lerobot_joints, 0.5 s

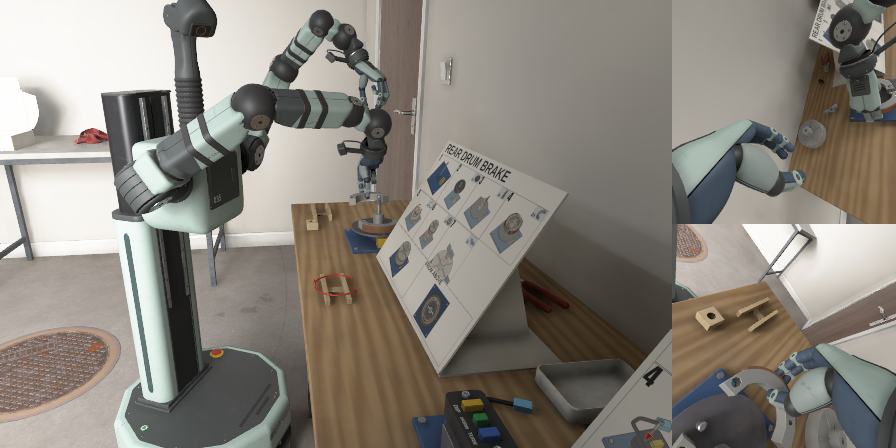R joints 128 -7 55 64 21 -64 -96, 476 117 101, 8 -10 -99, -43 89 -13, 13, tips 12 27 104, 19 54 105, 5 53 105, -8 36 47. L joints 170 41 51 85 82 -37 -62, 441 299 311, -1 1 -100, -99 17 1, 25, tips 12 -20 104, 19 -58 106, 5 -58 105, -8 -34 55. Torso joints 540. Base. Camera 764 -993 421, -30 89 -33, 95 32 0
{"right_j1.pos": 127.9, "right_j2.pos": -6.9, "right_j3.pos": 55.4, "right_j4.pos": 63.9, "right_j5.pos": 21.4, "right_j6.pos": -63.6, "right_j7.pos": -95.5, "right_grip.pos": 17, "right_thumb_x.pos": 12.3, "right_thumb_y.pos": 27.3, "right_thumb_z.pos": 103.6, "right_index_x.pos": 18.8, "right_index_y.pos": 53.6, "right_index_z.pos": 104.7, "right_middle_x.pos": 4.8, "right_middle_y.pos": 53.0, "right_middle_z.pos": 104.6, "right_ring_x.pos": -8.2, "right_ring_y.pos": 36.5, "right_ring_z.pos": 47.2, "left_j1.pos": 170.4, "left_j2.pos": 41.3, "left_j3.pos": 50.6, "left_j4.pos": 85.2, "left_j5.pos": 82.5, "left_j6.pos": -36.6, "left_j7.pos": -62.4, "left_grip.pos": 31, "left_thumb_x.pos": 12.4, "left_thumb_y.pos": -20.2, "left_thumb_z.pos": 104.4, "left_index_x.pos": 19.5, "left_index_y.pos": -58.1, "left_index_z.pos": 105.8, "left_middle_x.pos": 5.0, "left_middle_y.pos": -58.3, "left_middle_z.pos": 105.0, "left_ring_x.pos": -8.3, "left_ring_y.pos": -33.9, "left_ring_z.pos": 55.4, "t1.pos": 540.0, "forward.pos": 0.0, "left.pos": 0.0, "turn_left.pos": 0.0}

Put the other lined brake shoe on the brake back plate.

{"right_j1.pos": 123.7, "right_j2.pos": -8.3, "right_j3.pos": 49.1, "right_j4.pos": 55.9, "right_j5.pos": 16.7, "right_j6.pos": -70.4, "right_j7.pos": -101.9, "right_grip.pos": 0, "right_thumb_x.pos": 12.8, "right_thumb_y.pos": 44.1, "right_thumb_z.pos": 97.6, "right_index_x.pos": 18.7, "right_index_y.pos": 46.9, "right_index_z.pos": 102.2, "right_middle_x.pos": 4.5, "right_middle_y.pos": 43.5, "right_middle_z.pos": 100.7, "right_ring_x.pos": -8.2, "right_ring_y.pos": 36.6, "right_ring_z.pos": 47.2, "left_j1.pos": 170.5, "left_j2.pos": 41.3, "left_j3.pos": 50.6, "left_j4.pos": 85.3, "left_j5.pos": 82.5, "left_j6.pos": -36.6, "left_j7.pos": -62.5, "left_grip.pos": 32, "left_thumb_x.pos": 12.3, "left_thumb_y.pos": -20.4, "left_thumb_z.pos": 104.4, "left_index_x.pos": 19.5, "left_index_y.pos": -58.2, "left_index_z.pos": 105.8, "left_middle_x.pos": 5.2, "left_middle_y.pos": -57.7, "left_middle_z.pos": 105.0, "left_ring_x.pos": -8.3, "left_ring_y.pos": -34.0, "left_ring_z.pos": 54.8, "t1.pos": 540.1, "forward.pos": 0.1, "left.pos": -0.1, "turn_left.pos": 0.0}
